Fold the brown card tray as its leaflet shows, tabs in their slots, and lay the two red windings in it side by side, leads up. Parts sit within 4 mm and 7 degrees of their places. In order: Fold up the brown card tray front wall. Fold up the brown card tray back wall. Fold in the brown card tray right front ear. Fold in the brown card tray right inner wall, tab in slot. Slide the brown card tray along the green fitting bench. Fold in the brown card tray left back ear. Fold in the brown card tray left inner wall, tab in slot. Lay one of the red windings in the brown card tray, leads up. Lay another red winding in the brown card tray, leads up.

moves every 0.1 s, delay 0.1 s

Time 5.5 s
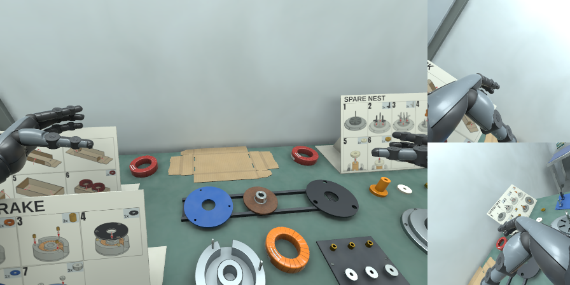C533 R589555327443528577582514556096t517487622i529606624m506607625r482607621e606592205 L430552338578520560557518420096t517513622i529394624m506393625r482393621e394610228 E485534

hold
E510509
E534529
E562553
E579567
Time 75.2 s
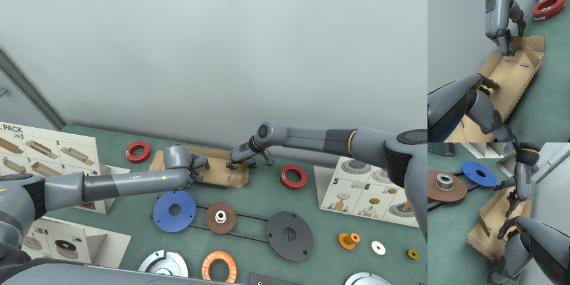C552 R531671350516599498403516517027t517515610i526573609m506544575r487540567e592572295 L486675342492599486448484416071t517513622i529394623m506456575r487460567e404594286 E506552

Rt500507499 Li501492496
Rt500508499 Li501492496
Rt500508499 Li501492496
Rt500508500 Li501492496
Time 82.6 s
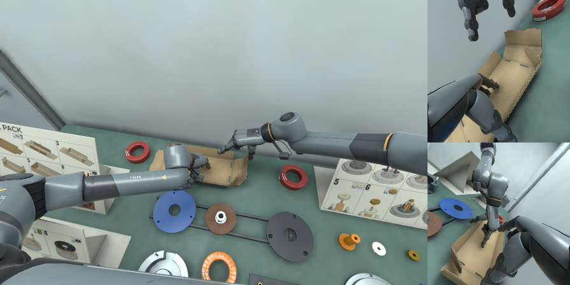C552 R523646351472596505405472516071t517487622i529605624m506544575r487540567e604566287 L487675341492599486448484416072t517513622i529393623m506456575r487460567e404593285 E506552

R501502502e492478511
R501501502499500499500e491480511
R501501502e490481511
Re489480510
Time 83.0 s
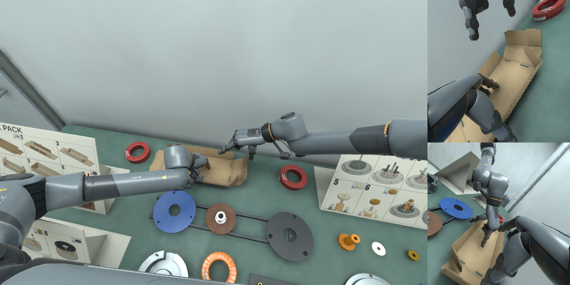C552 R523646351473596505405472516071t517487622i529605624m506544575r487540567e601557291 L486675341492599486448484416072t517513622i529393623m506456575r487460567e404593285 E506552

R501501502e487478511
Re489483508
R501501502
hold
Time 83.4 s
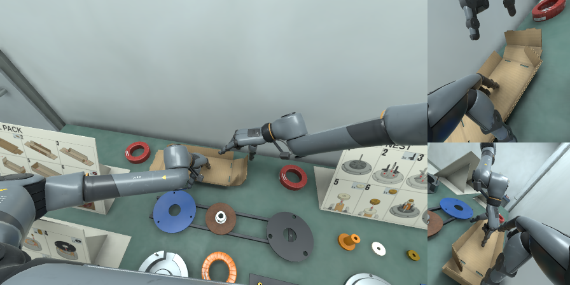C552 R523647351473596504405472516071t517487622i529605624m506544575r487540567e597549295 L487675341492599486448484416072t517513622i529393623m506456575r487460567e404594285 E506552

hold
hold
R507502501500500499500t500502501i500499501 L499510501
R514504500500500498500t500507502i500493501 L500510502496501503500
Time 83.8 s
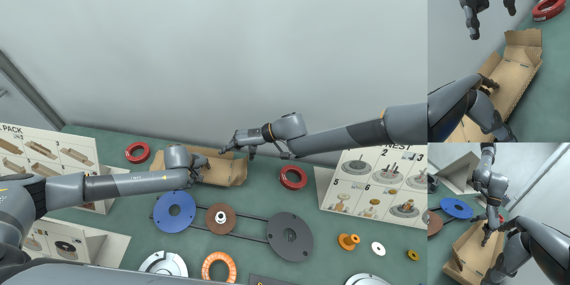C552 R523647350473596505405473516071t517487622i529605624m506544575r487540567e596548295 L486676341492599486448484416072t517513622i529393623m506456575r487460567e404594285 E506552

R517504500t500511502i499489501 L499510502
R517504500499500499500t500513501i499486500
R517504501499500498500i499488500 Li501494497
R517504501499500498500t500506500i499488500 Li501493497
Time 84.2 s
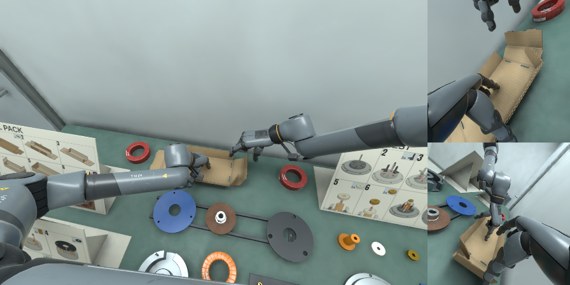C552 R530648350475597505405475517052t517498624i528591625m506544575r487540567e599547294 L487675342492599486447484417070t517513622i529396624m506456575r487460567e405594286 E506552

R516504500499500498500i499487500 Li501492496
R516504500499500498500t500503498i499488500 Li501492496
R516504500499500498500t500508499i499488500e508502494 Li501491496
R516505500t500510500i499489500e509504493
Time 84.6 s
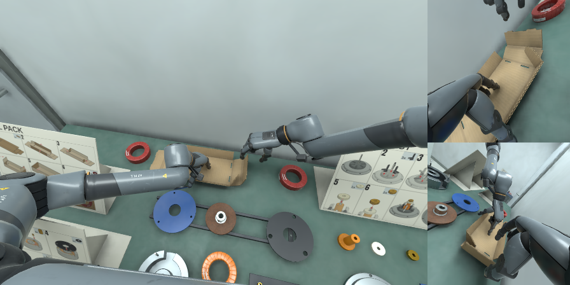C552 R537649349478598504404478517038t517505624i526575625m506544575r487540567e601546293 L487675342492599486447484417071t517513622i529395624m506456575r487460567e405593286 E506552

R515508500500500499500t499511500i499495500e509507493 Li501491496
R513510501500500499500t500510500i500496500 Li501491495
R511512501499501499500t500510500 Li501491495
R509512502t500510500 Li501492496
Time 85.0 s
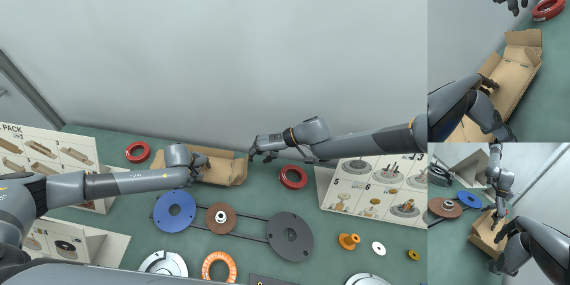C552 R543651348480598504404480517021t517518624i525567625m506544575r487540567e604548290 L487675342492599486447484417072t517513622i529393623m506456575r487460567e404593286 E506552

R506514501t500504499i499493498m500500499r500500499
R503514501t500501500i500499500m500500499r500501500
R502515502t500501500i500499500m500500501r500501500 Li501493496
R502514502t501509499i500495499m500500499r500500499
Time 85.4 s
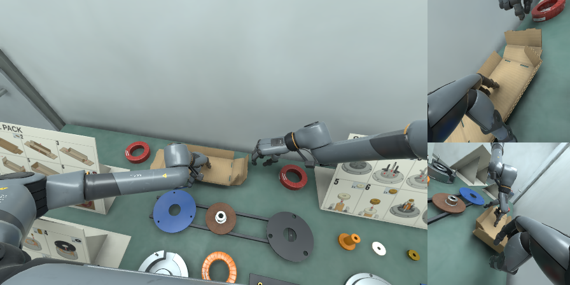C552 R545657347481598504404480518014t517523623i525563624m506544574r487540566e604552290 L487675342492599485447483417072t517513622i529392623m506456575r487460567e404593286 E506552

R501514502500500501500t500502500i500502500m500500501r500499500 Li501493496
R499514503500500502500t499501500 Li501493496
R498514503501500503500t499498501r500500501 Li501494496
R497513503501500504500
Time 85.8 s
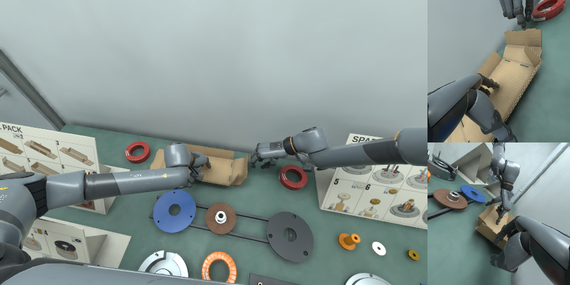C552 R545662347479598504404478518011t517527623i525565624m506544575r487540566e603557290 L487675342492599485447483417072t517513622i529392623m506456575r487460567e405593286 E506552

R497512503500500504500
R496512503500500503500
R495512503501500504500
R497512503501500504500 Li501494497
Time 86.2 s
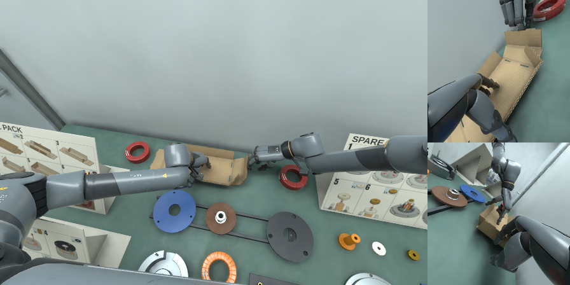C552 R543667348473596505405473517012t517527624i525566625m506544575r487540567e602563290 L487675342492599485447483417072t517513622i529392623m506456575r487460567e404593286 E506552

R498509502
hold
hold
Ri500501501
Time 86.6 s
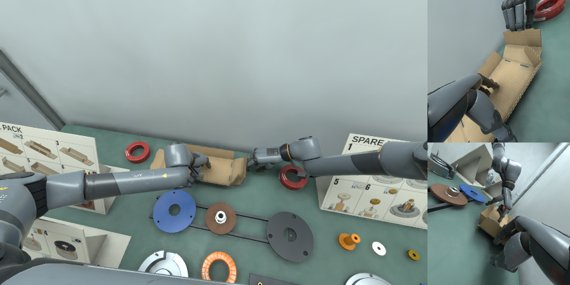C552 R543669348471595506406470517012t517527624i525566625m506544575r487540567e601567290 L487675342492599486447484417072t517513622i529393623m506456575r487460567e404593286 E506552

R500501503
R496497504500500501500 Li501494497
R492493505500500503500i500499500
R490492505500500504500m500500499
R490493504500500505500i500500499
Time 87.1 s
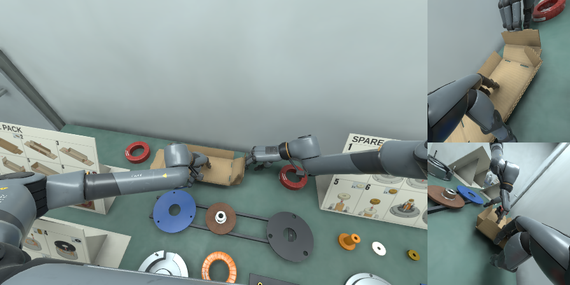C552 R540667349468595506407467517012t517526624i525566625m506544575r487540567e601567290 L487675342492599486447484417072t517513622i529393623m506456575r487460567e404593286 E506552

R490495504501500505500
R489496504501500505500
R488497504500500506500 L497510502497505504500i501495497
R488497505500501506500 L496510505497510504500
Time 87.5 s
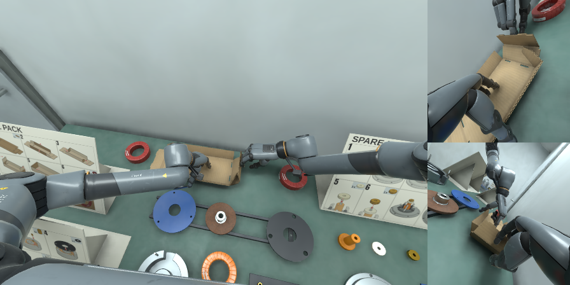C552 R535664349461592507410460516011t517526624i525565624m506544574r487540567e601568289 L487675342492599486446484417072t517513622i529393623m506456575r487460567e404593286 E506552

R487501504501500505500i500502501 L496510506496511504500
R485503505501500505500 L495510505496511504500t499500500i501494497
R486504505501500506500i500503501 L495510505496512503500t498499500
R489504504501500507500i500503501 L495510505497511503500e505489512
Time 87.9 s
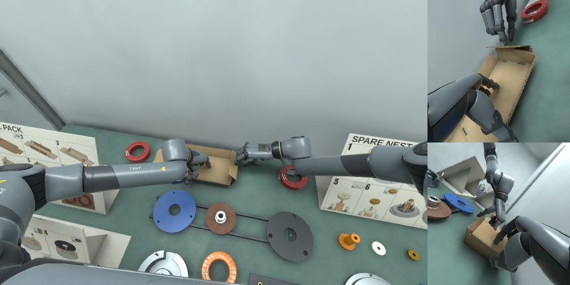C552 R529663351454588509413453516011t517526624i525565625m506544574r487540567e599572290 L485675345489599487434483427074t519515621i529394623m506456575r487460567e404590289 E506552

R493504504i500503501 L495510504497510503500t497496501i501493496
Ri500503501 L496510504497509503500t497494502
Ri500502500 L497510503498506503500t497494502
Lt497495501
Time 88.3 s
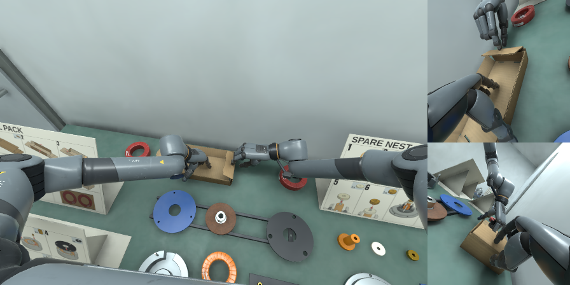C552 R527664351449586510416448515013t517526624i525567625m506544574r487540567e597576289 L485675346487599489425483436073t518514621i529393623m506456575r487460567e405586292 E506552

Lt497496501
Lt497497501
hold
Lt498498500
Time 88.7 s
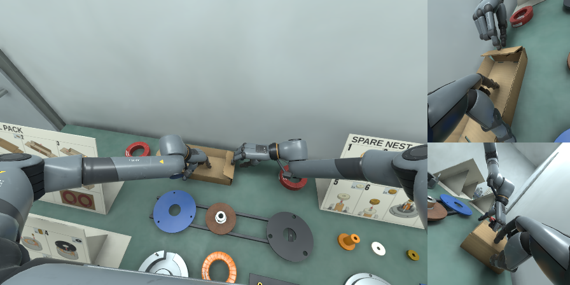C552 R527664351449586510416448515013t517526624i525567625m506544574r487540567e597576289 L484675346487599489424483437070t516511622i529393623m506456575r487460567e404586292 E506552

R496502503i500500501 L498510500497499504500
R492502504i500499500 L499510499497498504500t499500499
R491502505499501499500 L499510499497497503500t500502500
R492502505499501498500 L499510499497497503500
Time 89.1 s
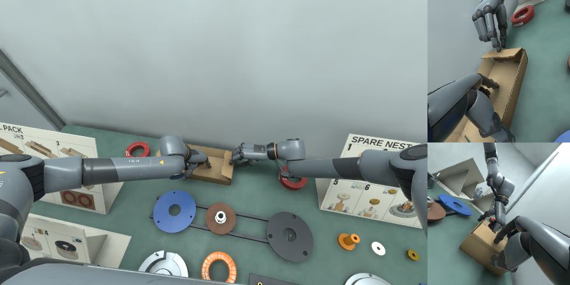C552 R525664351449586510416449515012t517526624i525566625m506544574r487540567e596576290 L485676346488599489426483435069t515510622i529393623m506456575r487460567e404586292 E506552

R494503504499500495500i500501500 L499510499
R497506503499500492500 Lt501500500i501494497
R498508503498500491500 Lt501500500
R499508502498500490500
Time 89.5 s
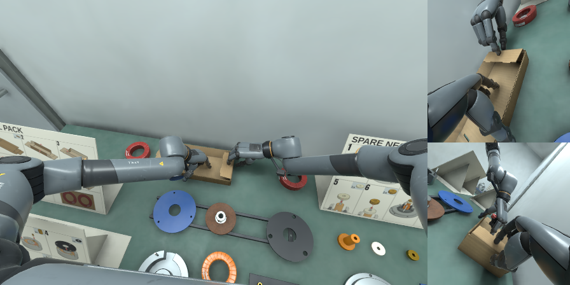C552 R523665352457590509412456517012t517526624i525566625m506544574r487540567e595574291 L485676346488599489427484434071t516512622i529393623m506456575r487460567e404587291 E506552

R499509502498500490500 Lt501501500
R500509503498500491500
R500510503494500492500
R501510504491500494500
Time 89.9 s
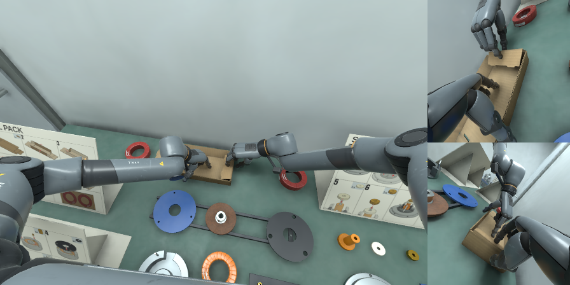C552 R522668352469595505407469518013t517526624i525567625m506544574r487540567e593570294 L485676346488599489427484434073t517514621i529392623m506456575r487460567e404587291 E506552

R501509505488500497500
R502508506487500499500 Lt500498501i500495497
R502506504492500499500i500498500
R502504503497500499500
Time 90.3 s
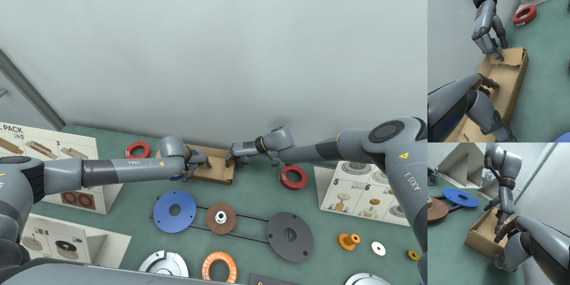C552 R522670352472596489406475522013t517526624i525569625m506544574r487540567e585570299 L485676346488599489427484434072t517513622i529392623m506456575r487460567e405587291 E506552

Ri500497500 Li500496497
hold
R502504502499500500500t500504500i500498500
R501507503496500500500t500506500
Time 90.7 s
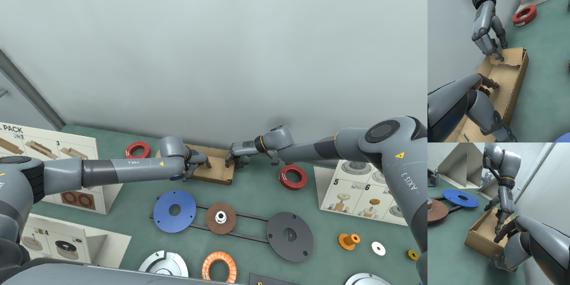C552 R522670352473595488406476523013t517527624i525569625m506544574r487540567e583570299 L485676346488599489427484434072t517513622i529392623m506456575r487460567e404587291 E506552

R501509503493500501500t500506500
R501509502t500506500e493514499
R501508502498500500500t500505500m500500501e498512497
R502510502m500500502e498511497
